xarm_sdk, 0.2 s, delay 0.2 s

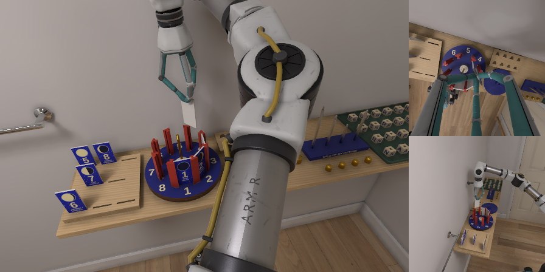R 696 -353 239, 2 -7 -100, -33 -94 6, 0, tips 0 -6 197, 7 4 199, -5 1 198. Base. Camera 101 -262 592, 75 -17 -64, -27 -96 -7
arm.set_servo_cartesian([696.4, -353.5, 239.2, 176.7, -2.6, -19.2])
arm.set_gripper_position(0)
arm.move_thumb(0.0, -5.6, 197.2)
arm.move_index(6.8, 4.4, 199.0)
arm.move_middle(-4.7, 0.7, 197.8)
base.move(0.0, 0.0, 0.0)

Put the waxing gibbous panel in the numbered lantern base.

arm.set_servo_cartesian([695.5, -360.9, 225.7, 176.4, -2.8, -15.6])
arm.set_gripper_position(107)
arm.move_thumb(0.0, 9.7, 190.9)
arm.move_index(-18.0, -10.8, 185.6)
arm.move_middle(17.9, -9.9, 186.7)
base.move(0.0, -0.1, 0.0)
